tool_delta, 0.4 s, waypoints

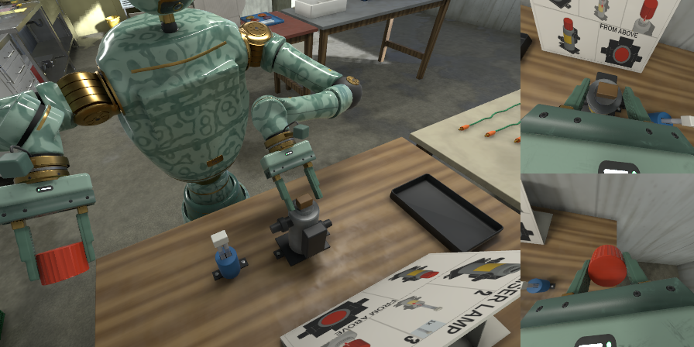R -316 333 183, 21 68 -70, -76 -34 -56, 54. L 59 455 377, 33 65 -69, -91 1 -42, 60. Base. Camera 637, -6 70 72, 100 8 0

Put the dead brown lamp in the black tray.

R500500500500500500490 L500500500500500500462 B500500500
